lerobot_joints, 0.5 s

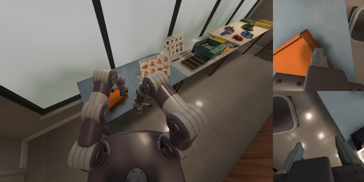R joints -24 16 55 95 -21 5 -47, 378 -54 123, 17 4 -98, 98 4 17, 78. L joints -14 64 -7 91 2 28 -78, 536 66 121, 8 -4 -100, -100 1 -8, 0. Torso joints 782. Base. Camera 18 -6 870, 60 -6 -80, -9 -100 0
{"right_j1.pos": -24.2, "right_j2.pos": 15.7, "right_j3.pos": 55.2, "right_j4.pos": 94.8, "right_j5.pos": -21.4, "right_j6.pos": 4.6, "right_j7.pos": -47.2, "right_grip.pos": 83, "left_j1.pos": -14.2, "left_j2.pos": 63.8, "left_j3.pos": -7.0, "left_j4.pos": 90.6, "left_j5.pos": 2.2, "left_j6.pos": 27.5, "left_j7.pos": -78.4, "left_grip.pos": 0, "t1.pos": 782.3, "forward.pos": 0.0, "left.pos": 0.0, "turn_left.pos": 0.0}

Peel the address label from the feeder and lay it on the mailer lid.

{"right_j1.pos": -11.8, "right_j2.pos": -5.4, "right_j3.pos": 95.3, "right_j4.pos": 73.9, "right_j5.pos": -10.0, "right_j6.pos": -15.7, "right_j7.pos": -77.7, "right_grip.pos": 64, "left_j1.pos": -14.2, "left_j2.pos": 64.3, "left_j3.pos": -7.4, "left_j4.pos": 90.4, "left_j5.pos": 2.2, "left_j6.pos": 27.7, "left_j7.pos": -78.3, "left_grip.pos": 0, "t1.pos": 782.9, "forward.pos": 0.0, "left.pos": 0.1, "turn_left.pos": 0.0}
